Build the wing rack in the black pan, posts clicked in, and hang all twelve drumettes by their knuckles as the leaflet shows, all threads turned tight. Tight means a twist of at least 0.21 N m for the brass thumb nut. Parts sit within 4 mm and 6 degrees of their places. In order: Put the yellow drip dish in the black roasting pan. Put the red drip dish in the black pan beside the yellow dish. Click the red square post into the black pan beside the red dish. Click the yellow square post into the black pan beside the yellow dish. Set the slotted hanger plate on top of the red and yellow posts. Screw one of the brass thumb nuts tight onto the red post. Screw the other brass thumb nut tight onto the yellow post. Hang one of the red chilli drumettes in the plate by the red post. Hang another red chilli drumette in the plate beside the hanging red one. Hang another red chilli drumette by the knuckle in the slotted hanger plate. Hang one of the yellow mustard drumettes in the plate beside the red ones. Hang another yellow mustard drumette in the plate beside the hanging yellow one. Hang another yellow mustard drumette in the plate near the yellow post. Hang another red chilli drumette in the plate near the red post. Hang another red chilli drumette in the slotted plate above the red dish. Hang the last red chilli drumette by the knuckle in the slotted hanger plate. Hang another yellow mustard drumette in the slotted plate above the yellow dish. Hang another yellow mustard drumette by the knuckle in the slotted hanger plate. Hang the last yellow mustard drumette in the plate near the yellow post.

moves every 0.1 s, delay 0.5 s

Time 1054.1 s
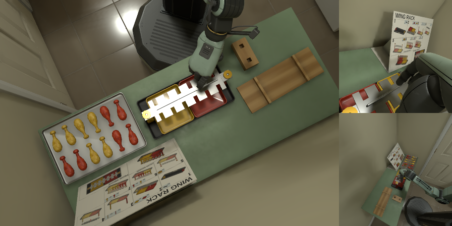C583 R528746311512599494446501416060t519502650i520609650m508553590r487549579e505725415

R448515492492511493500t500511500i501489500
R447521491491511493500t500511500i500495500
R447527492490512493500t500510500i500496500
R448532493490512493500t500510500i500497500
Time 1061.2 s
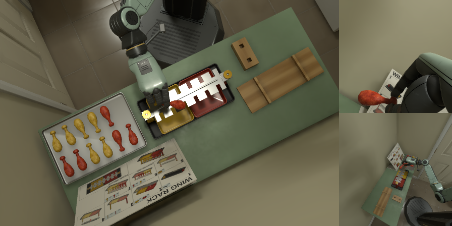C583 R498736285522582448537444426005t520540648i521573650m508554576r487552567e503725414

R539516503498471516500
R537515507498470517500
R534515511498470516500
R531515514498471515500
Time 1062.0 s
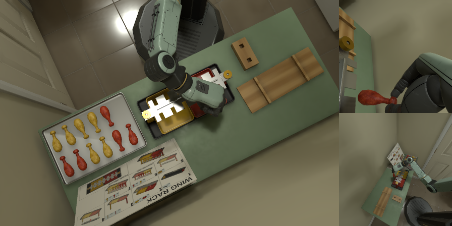C583 R536750281518588456597478496005t520540648i521573650m508554576r487552567e501721388

R503501503
hold
hold
R500500500
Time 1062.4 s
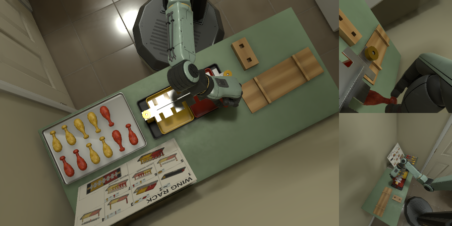C583 R547755288516590459595498532005t520540648i521573650m508554576r487552567e506719381

R500500501
R497501507
R494501513
R492501516
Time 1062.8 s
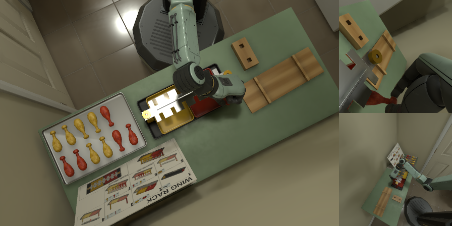C583 R548756289516591461592501538005t520540648i521573650m508554576r487552567e507718380

R491501518
R492501517
R493500515
R493500513
R494500511
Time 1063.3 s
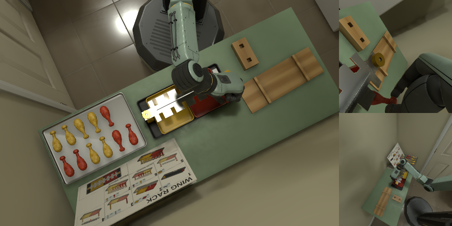C583 R547757292516591461593500538005t520540648i521573650m508554576r487552567e506719383

R497500507
hold
hold
hold
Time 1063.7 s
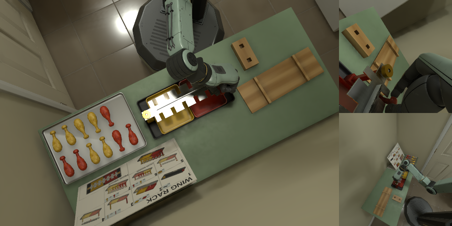C583 R543757299516591461593500538005t520540648i521573650m508554576r487552567e505721390

hold
Rt502517495i503483495
R499500501t501514496i502486496
R499500502t502511497i502488497
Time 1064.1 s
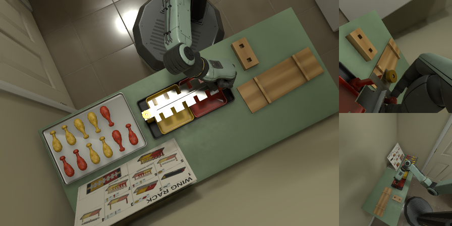C583 R542757303516591461593500538005t520540648i521573650m508554576r487552567e505722393

R499500502t501510498i501489497
R499501502t501509498i501490497
R499501502t501509498i502491498
Rt501508498i501492498
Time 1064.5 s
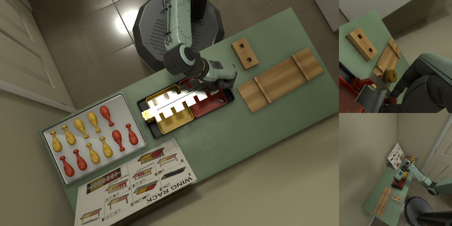C583 R542757303516591461593500538005t520540648i521573650m508554576r487552567e505722392

hold
hold
R500502501500500500500t501504499i501496499
Rt500501500i501500500
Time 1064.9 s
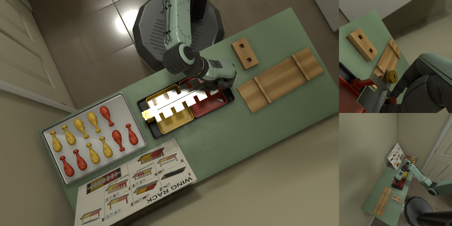C583 R542757303516591461593500538006t520539649i521574650m508554576r487552567e505722393

Rt500499500i500501500
Ri500501500
Ri500501500
R500500501t500499500i500502500
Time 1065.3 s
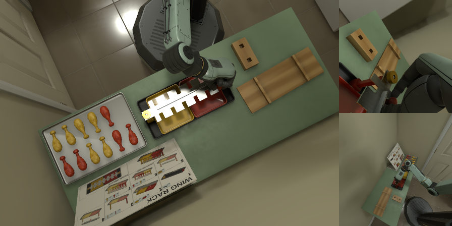C583 R541757303516591461593500538006t520539649i521574650m508554576r487552567e505722393

R499491502t500496499i499506500m500500501r500500501
R498481503t500495500i499507500m500501504r500498506
R498474504500501499500t500497500i499504500m500500506r500497508
R498474506501504498500t500499500m500499505r500497508
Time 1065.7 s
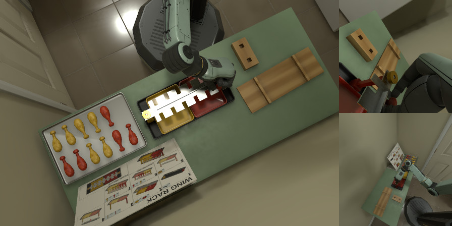C583 R541757304516590461593500538009t520536649i521574650m508554576r487552567e505722394

R496484507501509495500i500499500m500498508r500499506
R495495508502515491500r500500504
R494501511503521487500m500500506
R493502513503525485500i500499500
